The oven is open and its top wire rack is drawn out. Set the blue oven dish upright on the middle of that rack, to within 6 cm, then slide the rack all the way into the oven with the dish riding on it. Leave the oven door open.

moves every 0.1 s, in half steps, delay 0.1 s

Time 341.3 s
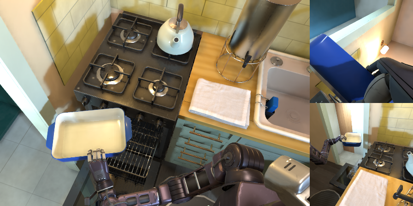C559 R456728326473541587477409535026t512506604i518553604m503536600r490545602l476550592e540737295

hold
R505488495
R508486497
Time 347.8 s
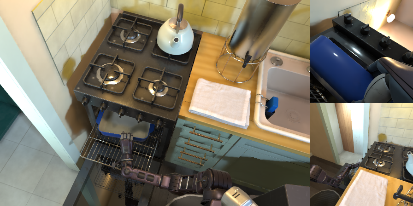C559 R480812384498543590488410543029t513505604i518555605m504537600r490545602l477550592e549806315

R505522509492502499500
R502524502490502499500i500491498m500496498l501498499
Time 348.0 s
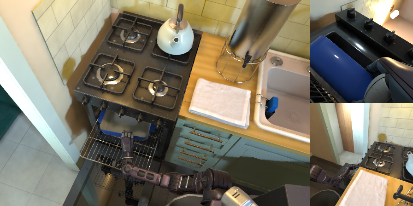C559 R480816385499550587488414549028t513505604i518555605m504537600r490545602l477550591e549806315

R502524498490502499500
R501526496490502497500
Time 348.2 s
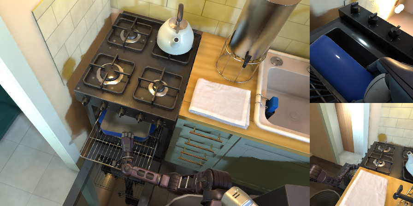C559 R480818385499553585489416553026t514507605i518555605m505537600r490545602l477549591e548806315

R501528496487502496500m499498499l500501500
R499526496487500496500
